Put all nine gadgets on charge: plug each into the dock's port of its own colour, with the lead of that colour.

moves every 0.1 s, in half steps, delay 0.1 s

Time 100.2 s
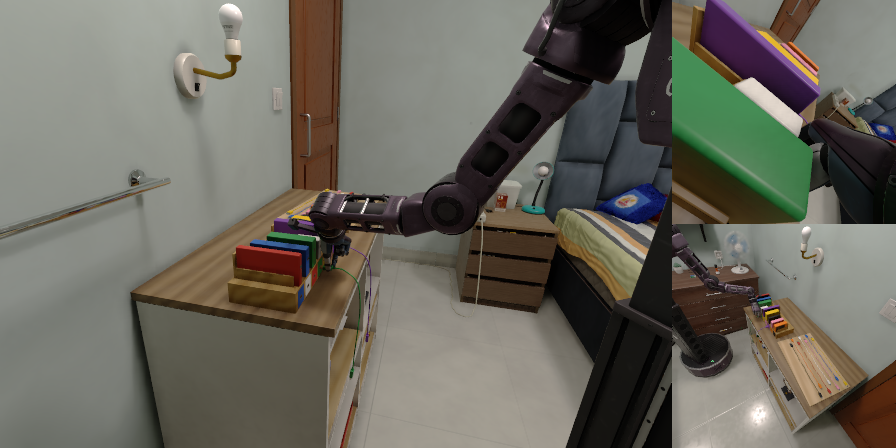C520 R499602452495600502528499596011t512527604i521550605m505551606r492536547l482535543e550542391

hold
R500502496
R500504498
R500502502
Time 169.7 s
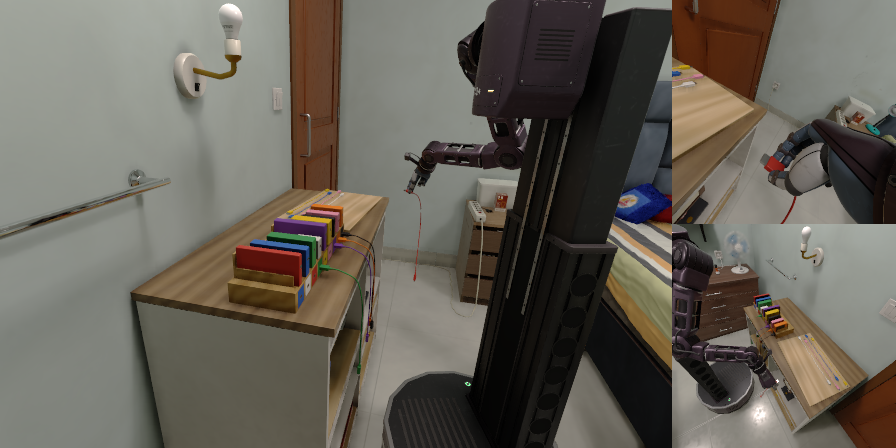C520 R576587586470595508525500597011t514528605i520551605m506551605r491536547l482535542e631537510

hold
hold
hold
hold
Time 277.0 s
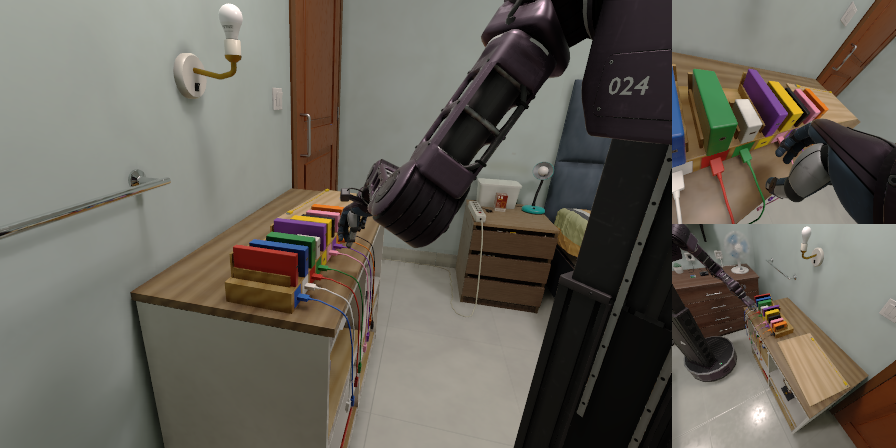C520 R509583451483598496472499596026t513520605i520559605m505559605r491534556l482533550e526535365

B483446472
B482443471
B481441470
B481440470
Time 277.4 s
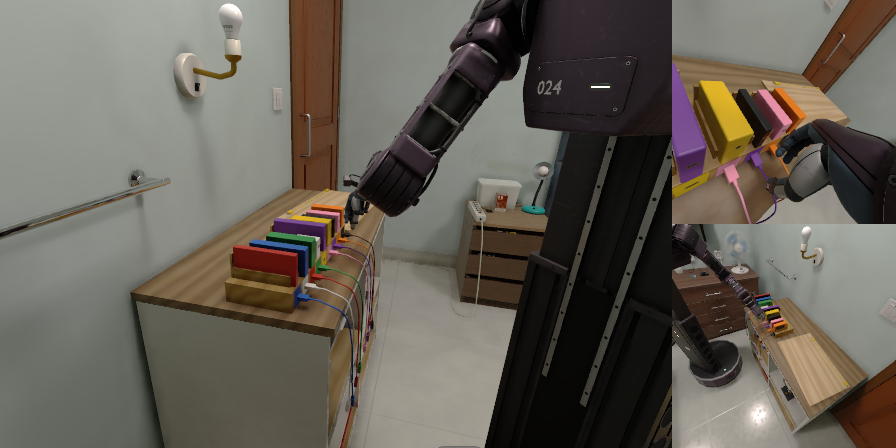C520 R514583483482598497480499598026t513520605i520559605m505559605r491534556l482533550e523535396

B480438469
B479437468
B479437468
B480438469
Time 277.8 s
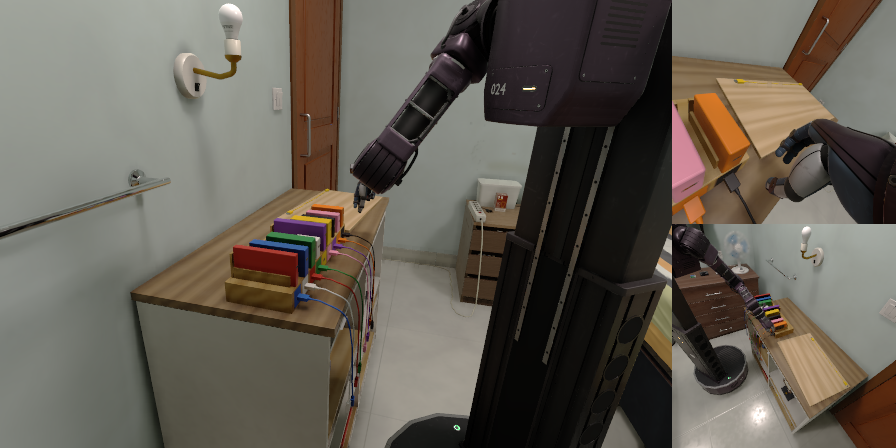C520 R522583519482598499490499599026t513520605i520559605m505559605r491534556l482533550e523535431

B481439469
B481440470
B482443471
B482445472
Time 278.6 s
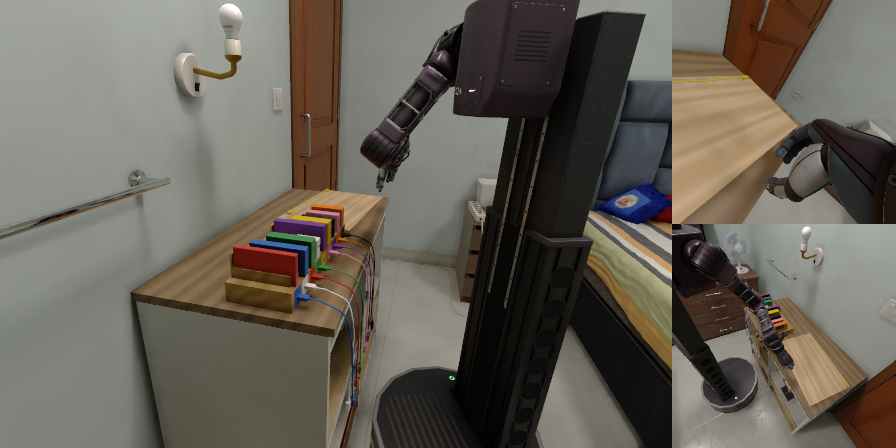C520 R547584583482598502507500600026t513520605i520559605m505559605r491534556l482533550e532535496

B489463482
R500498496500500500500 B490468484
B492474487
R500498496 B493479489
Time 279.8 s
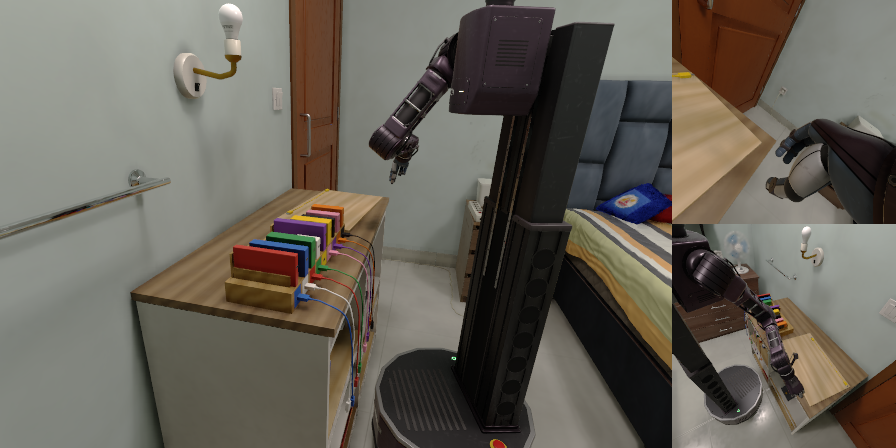C520 R562583611482598503516500599026t513520605i520559605m505559605r491534556l482533550e540535526

hold
R503498506502500500500
R506498515504500500500e517512510
R507498527506500501500e528520513
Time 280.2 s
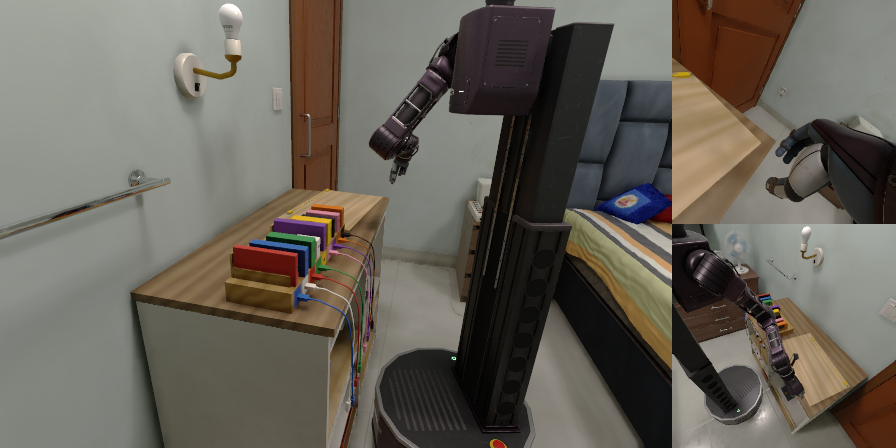C520 R562584612482598504516499599026t513520605i520559605m505559605r491534556l482533550e541535527

R511496537506500501500e537524520
R513496545506500501500e547528524
R514498551508498501500e558530527
R517498554508498501500e568532532
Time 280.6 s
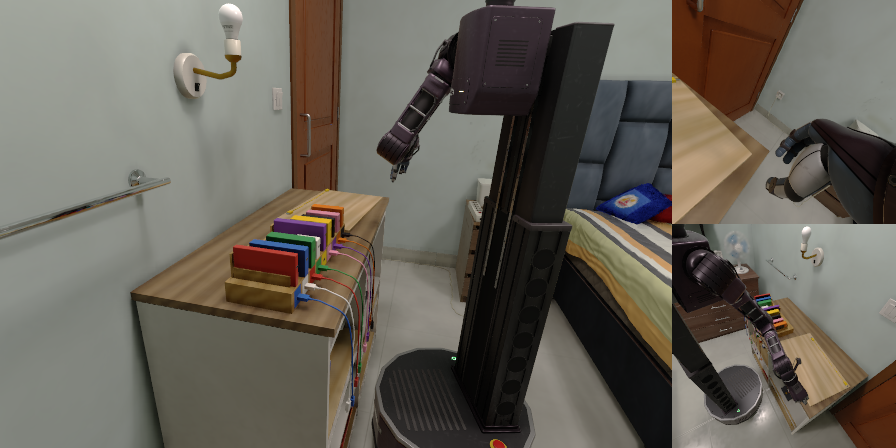C520 R565583620482598507516495599026t513520605i520559605m505559605r491534556l482533550e548540531

R517500556508496499500e579530535
R519506554506496497500e589528538
R522512550502496498500e598522541
R528518545500494496500e606514544
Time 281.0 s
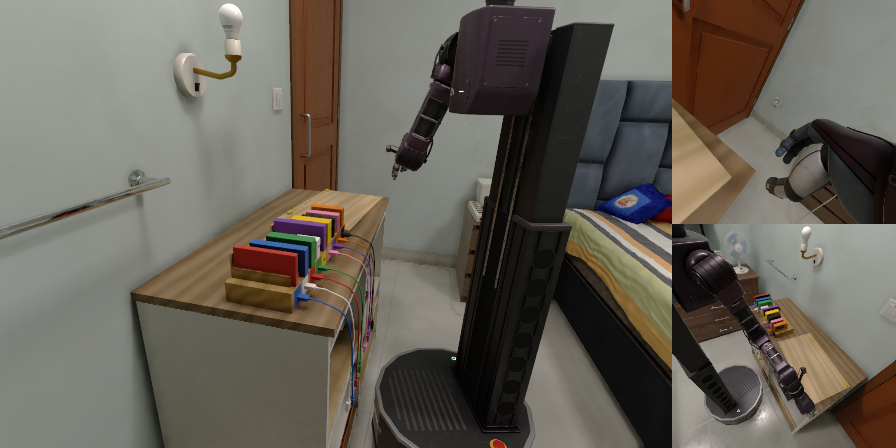C520 R568584633483598512513491599026t513520605i520559605m505559605r491534556l482533550e565546538

R529522539499494492500e612504545
R522524532499496492500e614494545
R496522521502494498500e608486539
R446518501505488507500e582484530
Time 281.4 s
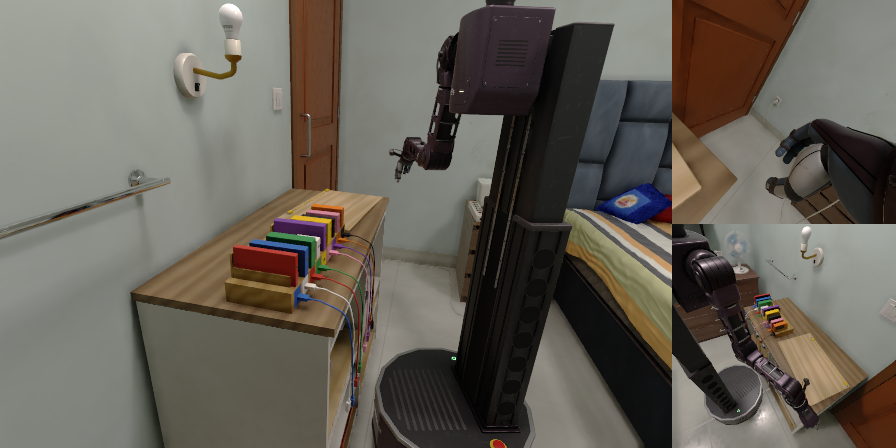C520 R574589642488599510509491599026t513520605i520559605m505559605r491534556l482533550e594547549

R384512472506478517500e547488521
R334508442503468522500e514494514
R302506413496458521500e486496516
R293502392494450515500e464496518
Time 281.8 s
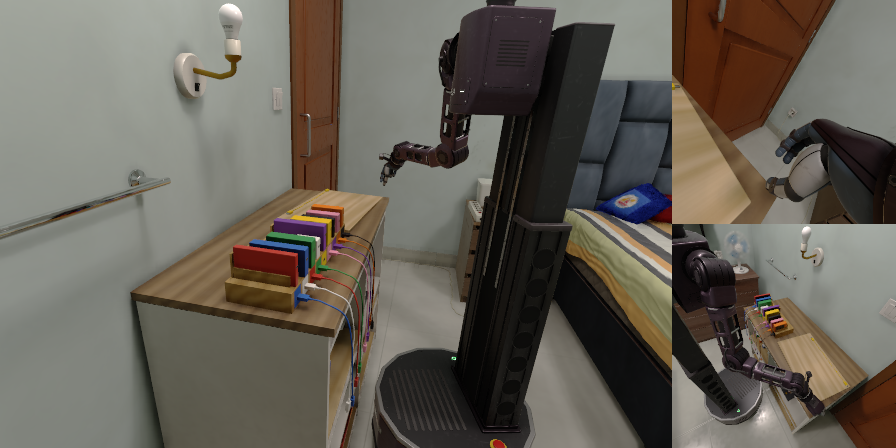C520 R552592637477597510495488599026t513520605i520559605m505559605r491534556l482533550e600545552

R304498381495444505500e450496522
R326494374496442497500e445494525
R350490375499442492500e445492525
R374488378503444492500e447488525
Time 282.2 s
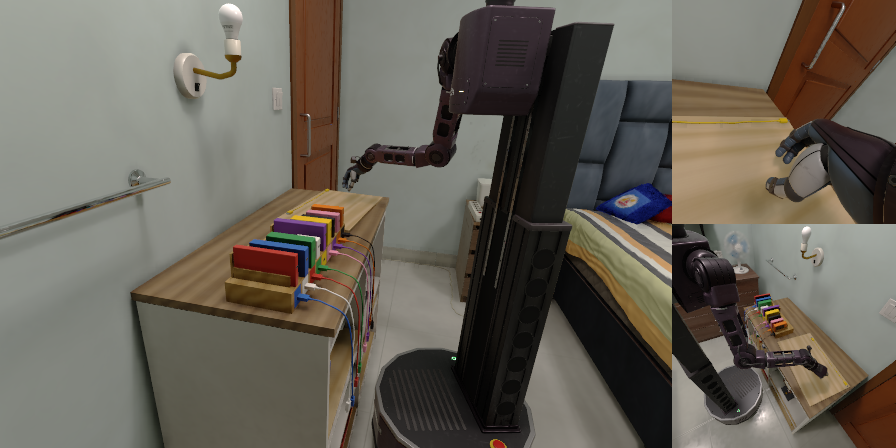C520 R512593612473596496458492590026t513520605i520559605m505559605r491534556l482533550e590545556

R397490386505446489500e451486524
R421492397507452489500e454486522
R438494407509456489500e460486519
R454494419509460489500e464486516
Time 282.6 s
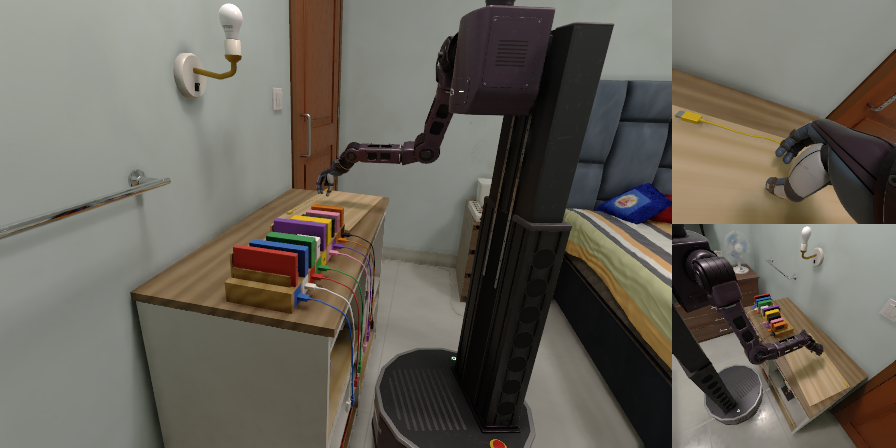C520 R489593585486599491424495565026t513520605i520559605m505559605r491534556l482533550e578542561

R466496434509466489500e468486516
R475498447509472491500e473486513
R485502456507476493500e479488511
R492502467505482493500e485492510
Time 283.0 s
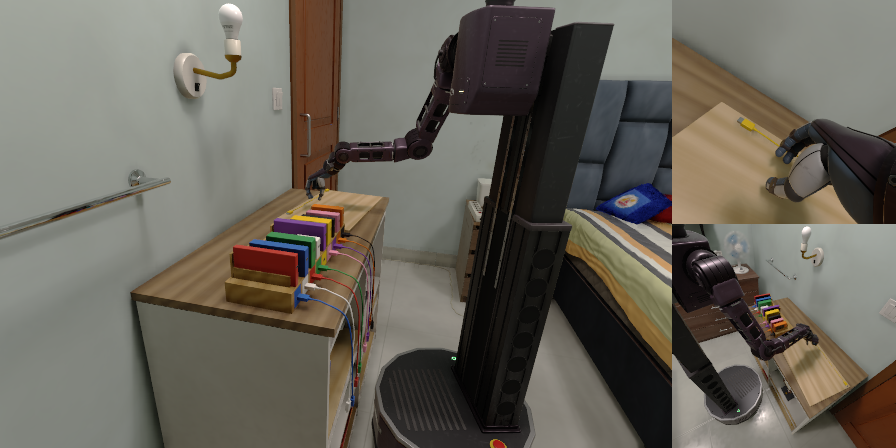C520 R483593573495600495412498547026t513520605i520559605m505559605r491534556l482533550e573540563

R495500476505488495500e489494507
R496498484504492498500
hold
hold
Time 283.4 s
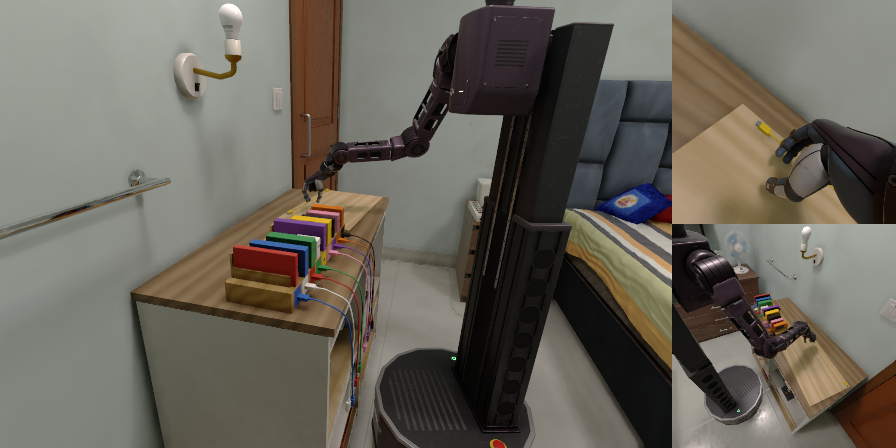C520 R482594568499600499407500538026t513520605i520559605m505559605r491534556l482533550e571538565

R465498508
R429500517
R416500518
R420498518
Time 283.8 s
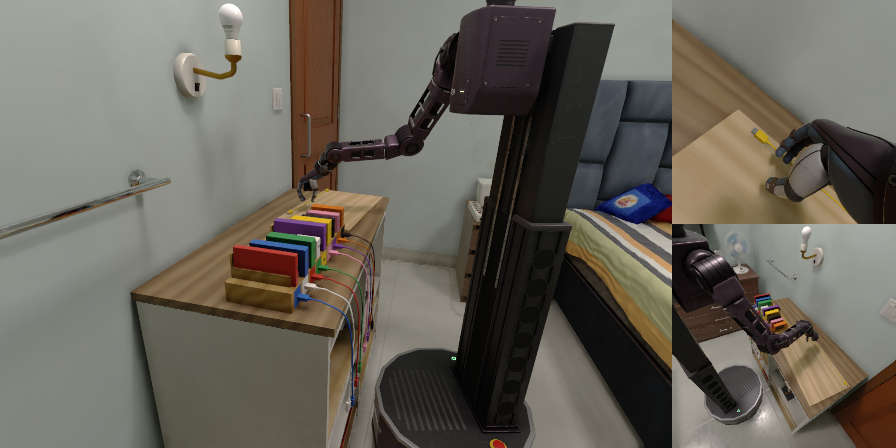C520 R475594570499600499407500537026t513520605i520559605m505559605r491534556l482533550e563537563

R447496512
R476496505
hold
hold
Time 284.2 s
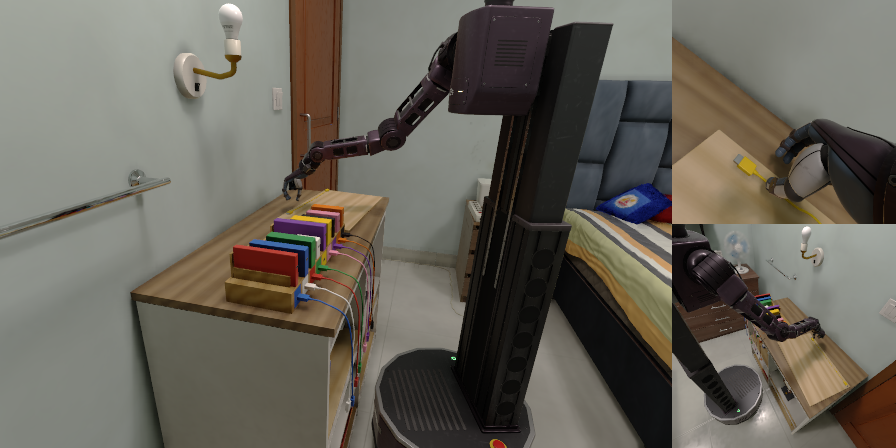C520 R462594573500600498407500537026t513520605i520559605m505559605r491534556l482533550e549532559

hold
hold
R493530477494500501500t500502500i500499500m500499500
R489556459492498501500t500501500
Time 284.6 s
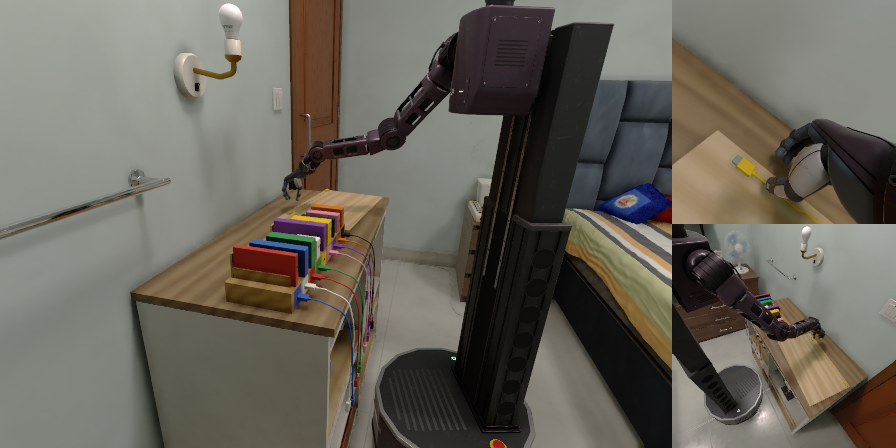C520 R462594573499600498407500537026t513520605i520559605m505559605r491534556l482533550e549532559

R492550465494498501500
R498528486
R502516498
R502510500
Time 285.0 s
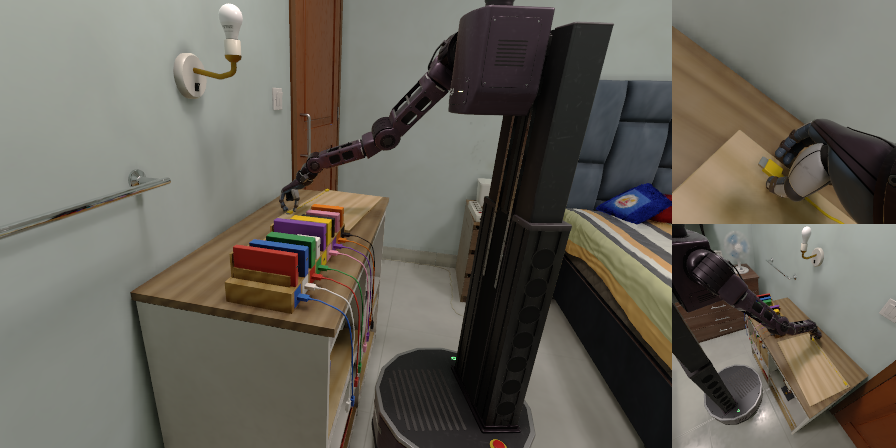C520 R461604567499600494407501536024t513521605i520558605m505558605r491534556l482533550e543531552

R502504498
R502502498
hold
hold
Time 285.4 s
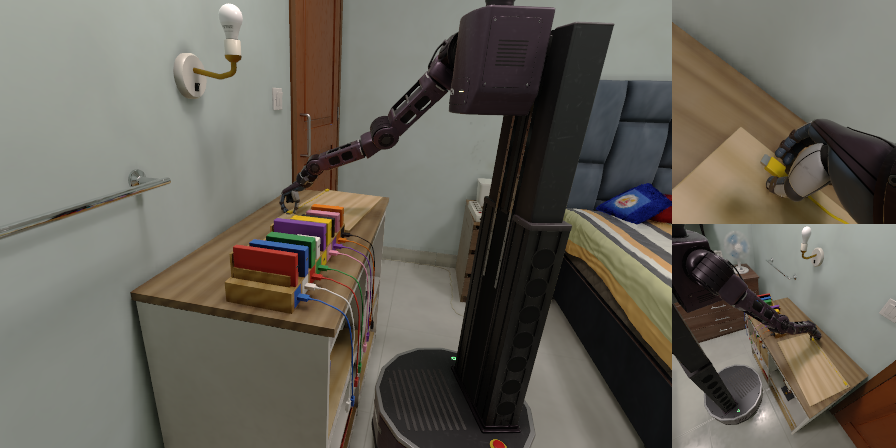C520 R460605567499600494407501536024t513521605i520558605m505557605r491534556l482533550e542530552

Rt500505500i500495500m501496501
hold
Rt500505500i500495500m500496500
Rt500505500i500494500m500494500
Rt500505500i500495500
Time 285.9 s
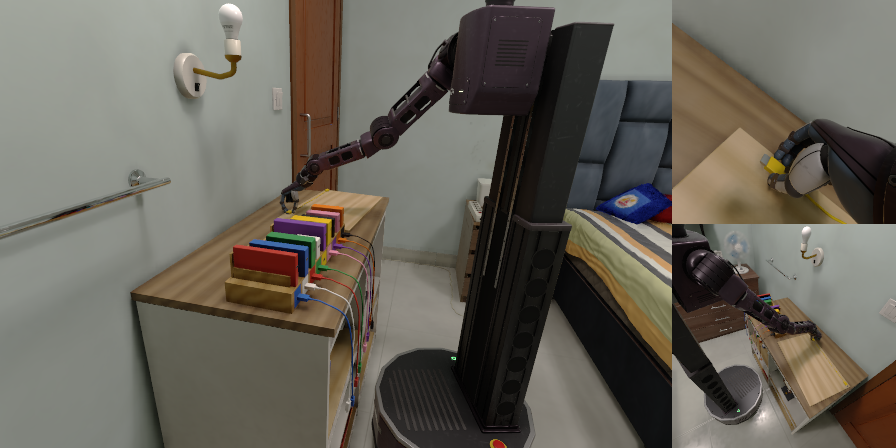C520 R460604567499600494407501536016t513525605i520553605m506555606r491534556l482533550e542530552

Rt500500499i500499500m500494500
Rt500503499i500497499m500498499
Rt501508498i499495499m500496498r500500499
Rt501514496i499493498m500494497r500500497l500500498
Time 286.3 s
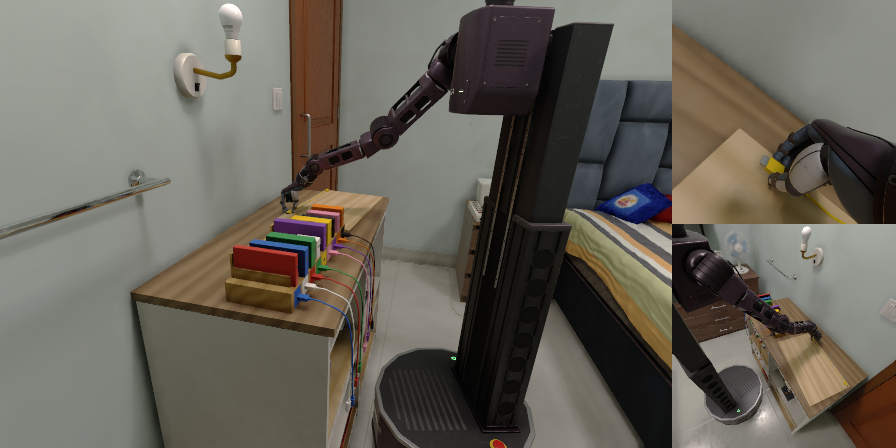C520 R460604567498600494407501536014t513525605i520552606m505552606r491534556l482533550e542530552

Rt502516495i498492497m499493497
Rm499493497l501500498
Rr500500498l501501498
Ri499492497r500500498
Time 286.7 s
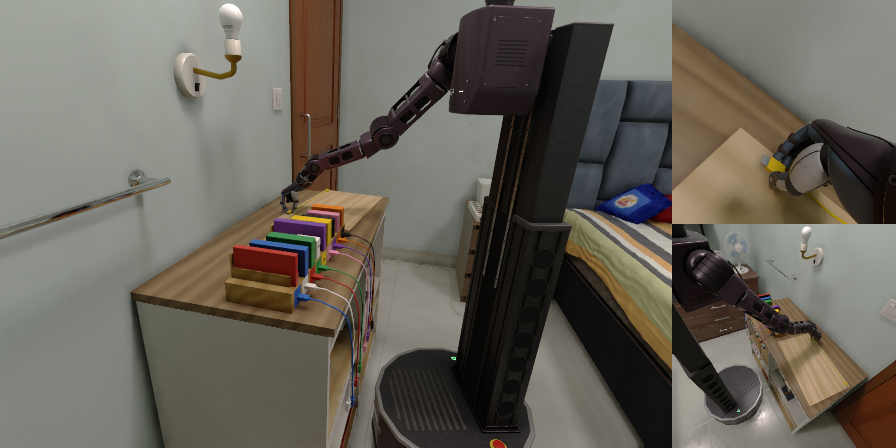C520 R460605567499600494407501536011t512527604i520551606m505552605r491534553l482533548e542530552

Rr500500498l500500498
hold
Rr500500498l500500498
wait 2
R504488500t503520492i498489496m500491496r500501498l500501498
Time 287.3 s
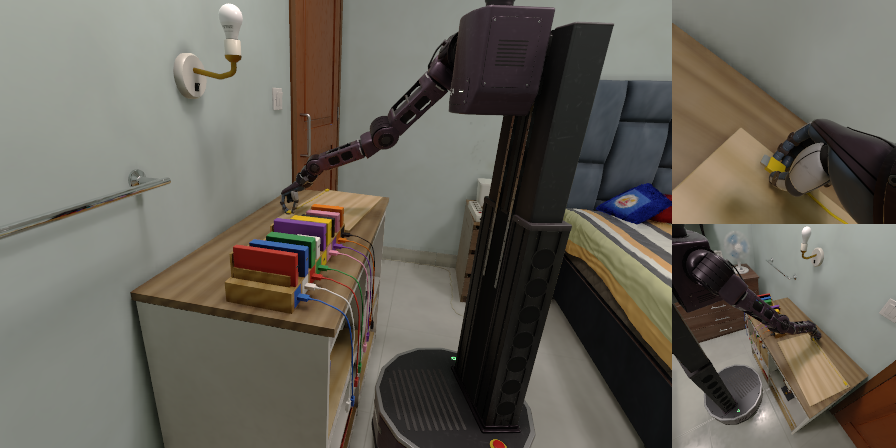C520 R460605567499600494407501536011t512527604i520551605m505552605r492534550l482534545e542530552

R506472501500502502500t503521492i498488496m500490496
R509444511503502510500
R515420520504502518500r500501499
R522400534508504529500
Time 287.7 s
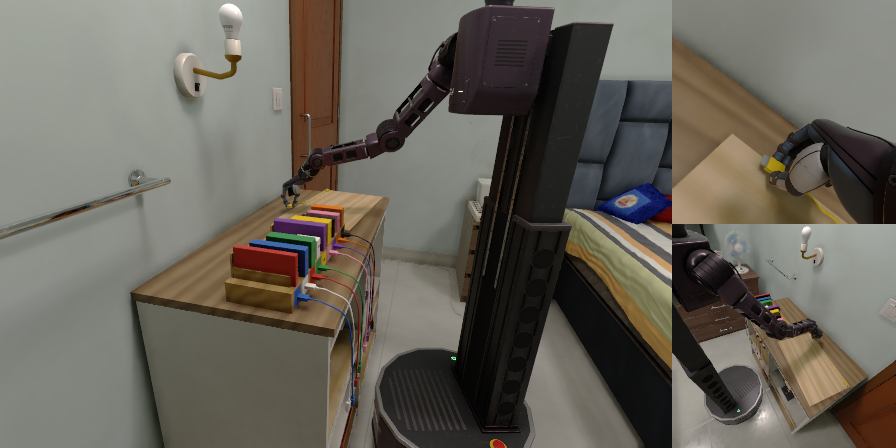C520 R461596569494600496407496537011t512528604i521550606m506552605r492535548l482535543e548533556

R527392543511504537500
R528390547511504541500
R528392547511506541500
R528392549511506541500
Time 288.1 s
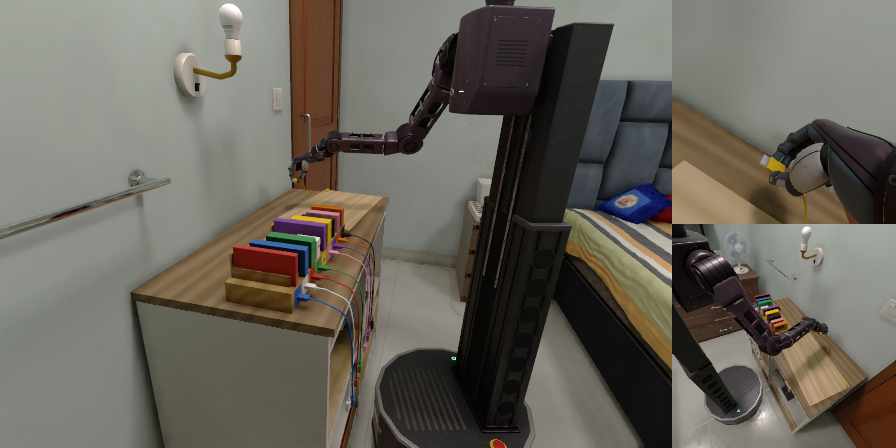C520 R466573579468595503413469539011t512528604i521550606m506552605r492535547l482535543e566536566

R528392551511506541500
R527394555511506543500
R527398557511504541500
R529400559511504539500
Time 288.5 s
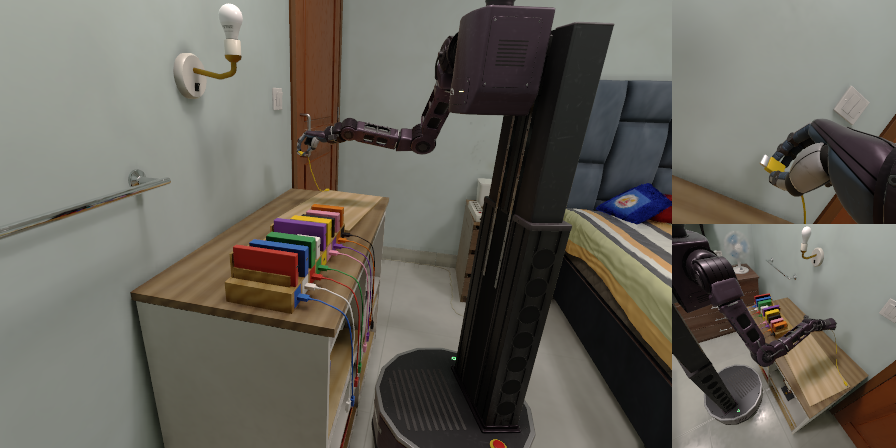C520 R471550590441580512429442539011t512528604i521550606m506552605r492535547l482535543e579536570

R530400563511506539500
R536404562508508535500
R544406561508510529500
R553414558505512524500t504522492r500501499
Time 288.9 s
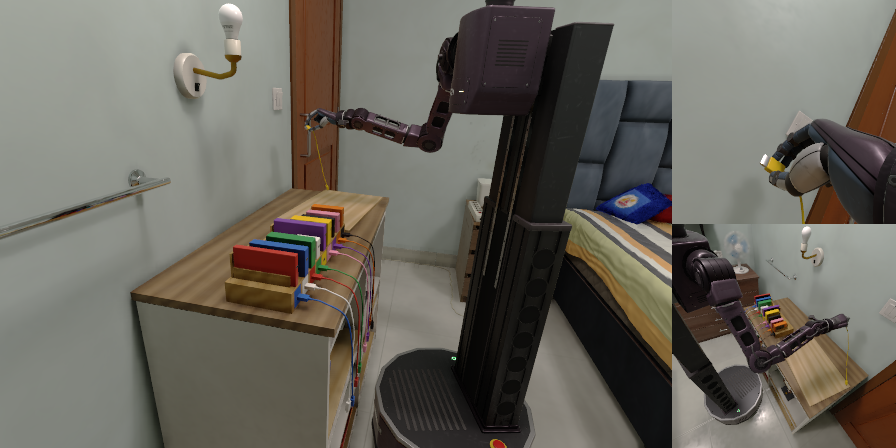C520 R478529604423561520448423537011t512528604i521550606m506551605r492535547l482535543e587535573

R565422553500514520500
R578442543498516514500
R587464534495520509500e557502487
R596482527492524501500e562504480
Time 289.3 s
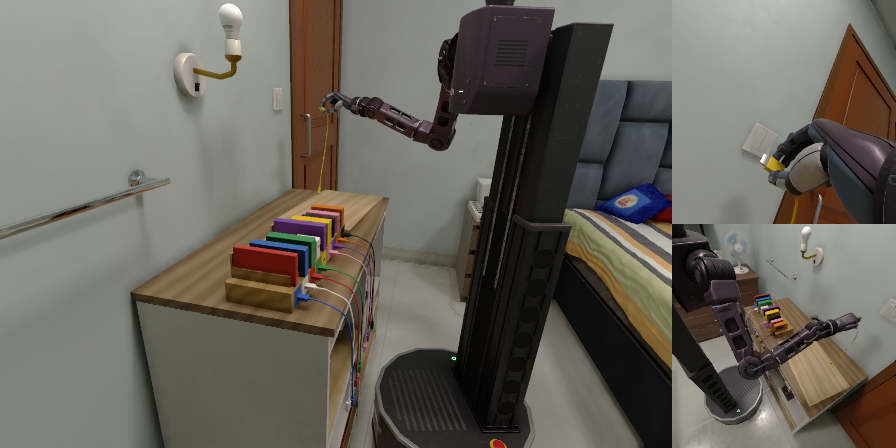C520 R493514616419551528463417542011t513528605i521550606m506551605r492536547l482535543e596533574

R602494524487526495500e565504474
R608498525485526492500e568496476
R614500526482528488500
R616500526482528486500
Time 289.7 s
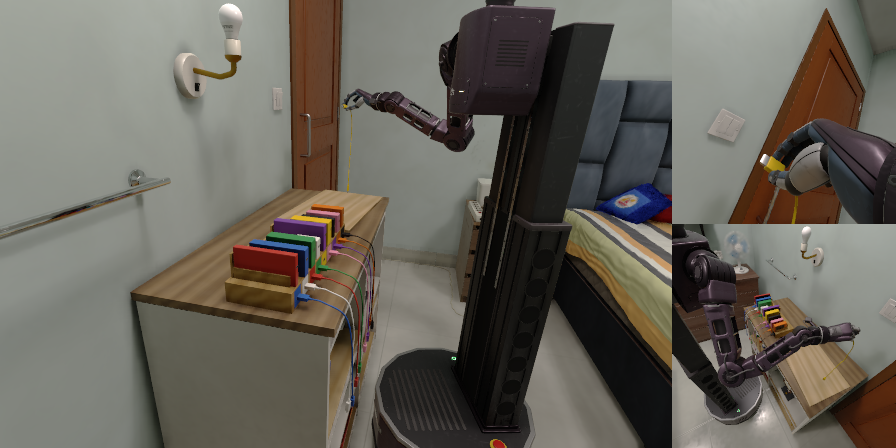C520 R519512623429558539470424558011t513528605i521550606m506551605r492536547l482535543e614532568

R616500528482528486500
R615500530482528486500
R615500530482528486500e569462486
R613500531482528486500
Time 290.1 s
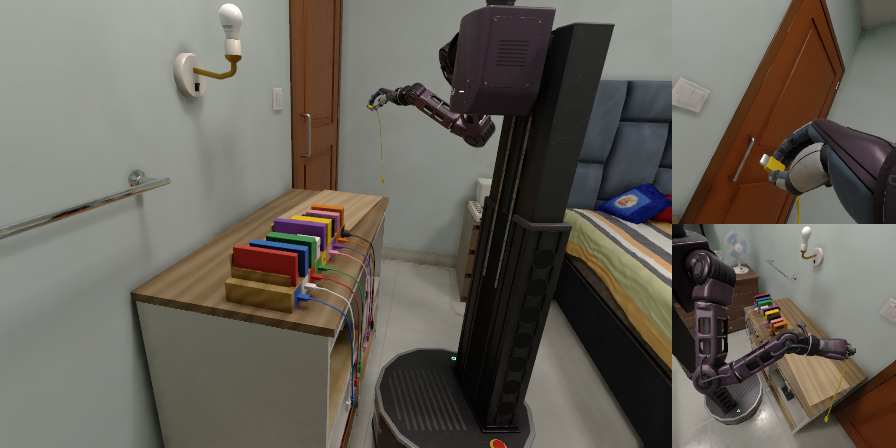C520 R542512629441569543475434571011t513528605i521550606m506551605r492536547l482535543e625528565

R609500533482528486500
R599500532480528484500
R588500532480528486500e516484500
R574504531482530486500e501494506
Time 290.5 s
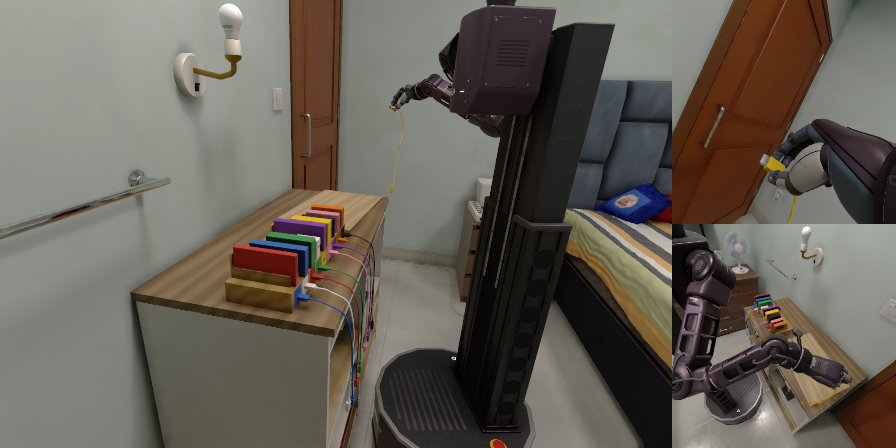C520 R565512636458580543485447584011t513528605i521550606m506551605r492536547l482535543e637519563

R562514531482528486500
R544538527482526486500
R527564521483524490500
R511590509483522492500
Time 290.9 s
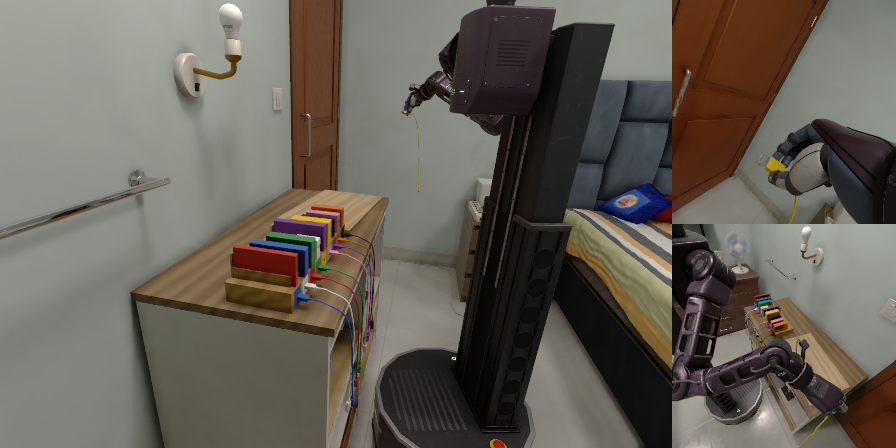C520 R578518643473589538498460592011t513528605i521550606m506551605r492536547l482535543e638518565

R499608494483520494500e482530484
R491614479484516498500e485532476
R490614469484512502500e482540466
R489612461484510504500e479544456
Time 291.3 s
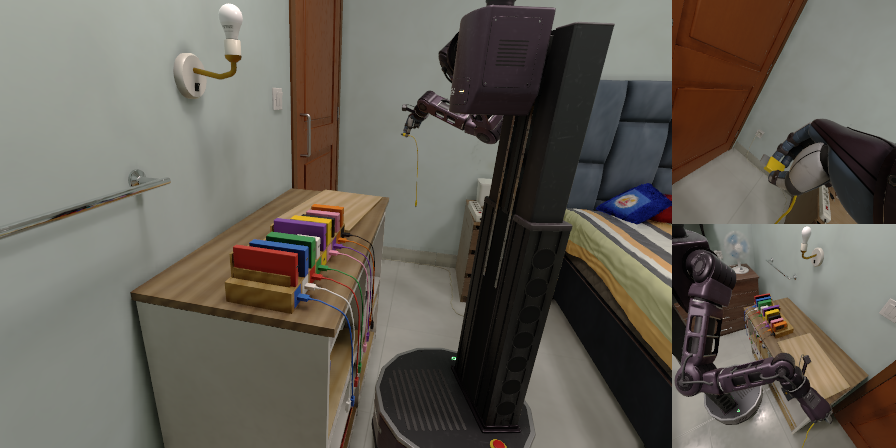C520 R579542641480594529510472595011t513528605i521550606m506551605r492536547l482535543e634525561

R487612455485508506500
R486612453485506508500
R487610455485504508500
R489604457485504508500
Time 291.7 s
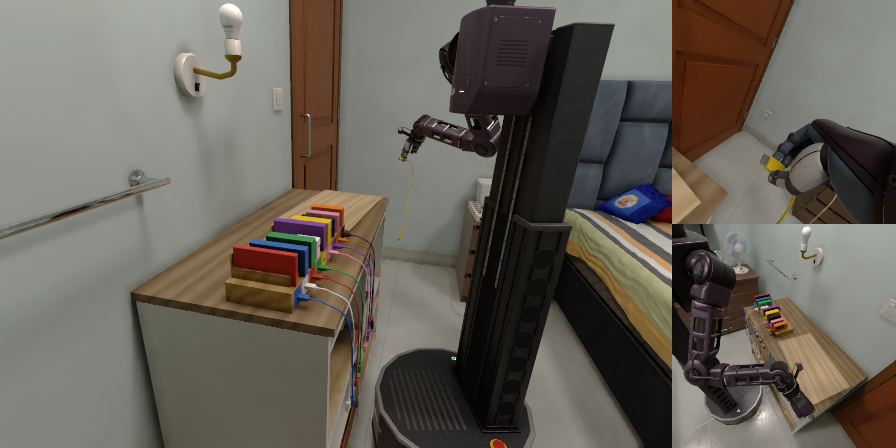C520 R576567631477595520517484597011t513528605i521550606m506551605r492536547l482535543e628534550

R489596461485506508500
R492570471483506508500e486512484
R494544481485506508500e496504498
R497520490491504505500
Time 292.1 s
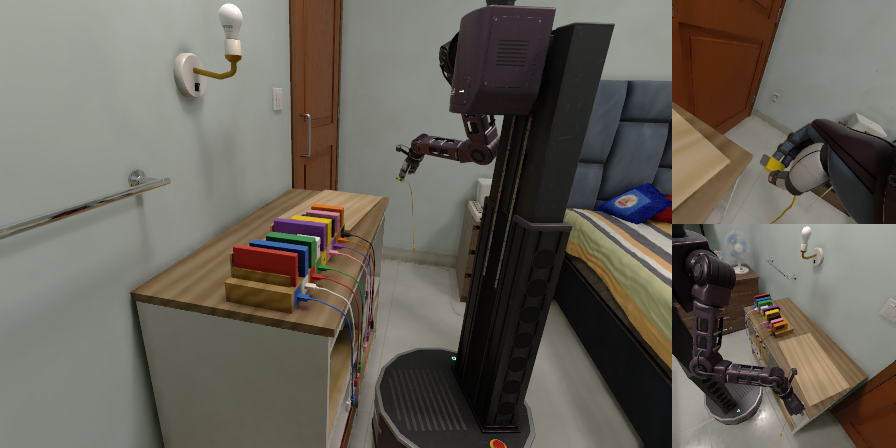C520 R574585624472595509521497598011t513528605i521550606m506551605r492536547l482535543e624540543

hold
hold
hold
Rt502522491i497488495m499491497
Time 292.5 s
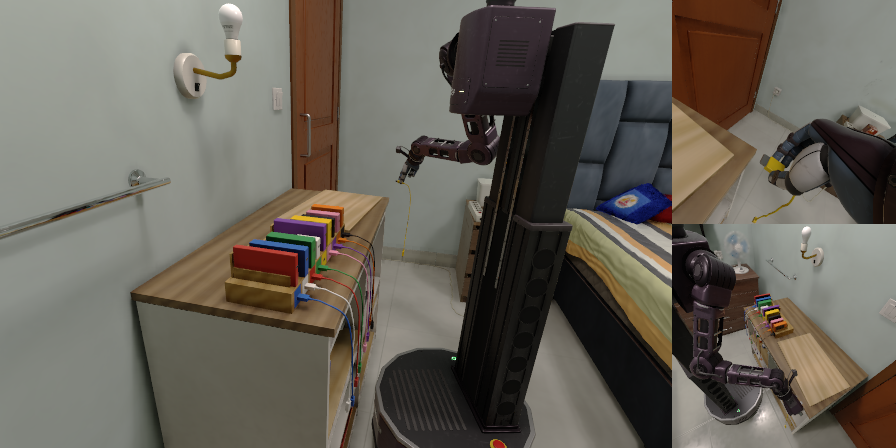C520 R574587623470595507522500597011t513528605i521550606m506551605r492536547l482535543e624540543

R498498498
R496498498
hold
hold
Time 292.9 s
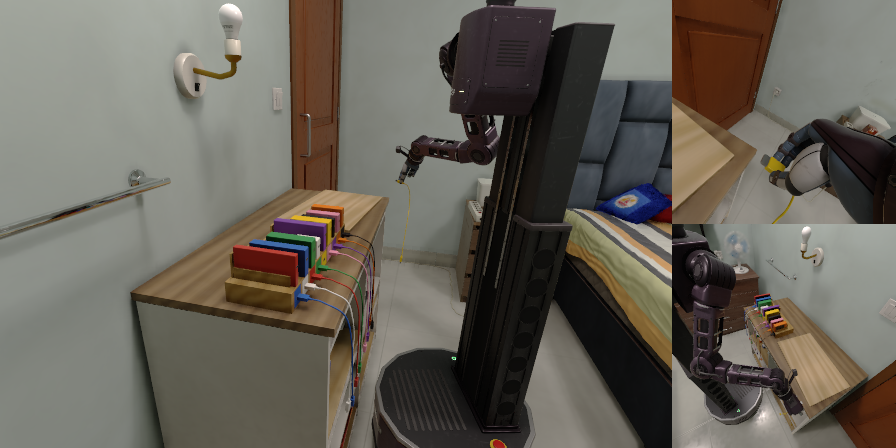C520 R574586623470595507522500597011t512528605i520551605m506552606r492536547l482535543e623540543

hold
hold
hold
hold
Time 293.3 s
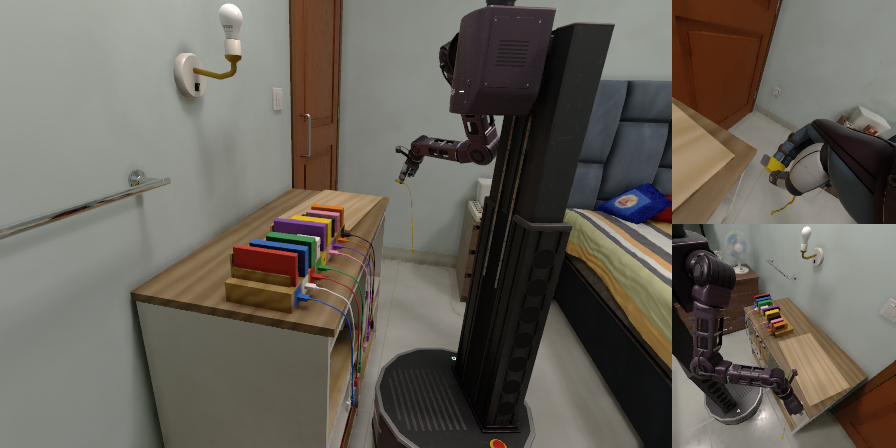C520 R574586623470595507522500597011t512528604i520551605m506552606r492536547l482535543e623540543

hold
hold
B500502501
B501508502
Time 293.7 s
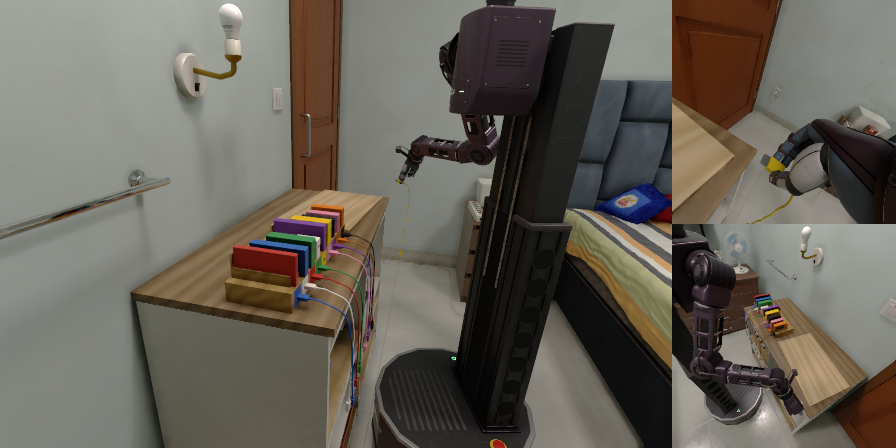C520 R574586623470595507522500598011t512528604i520551605m506552606r492536547l482535543e623540543

B503515504
B504523506
B505531509
B506538511
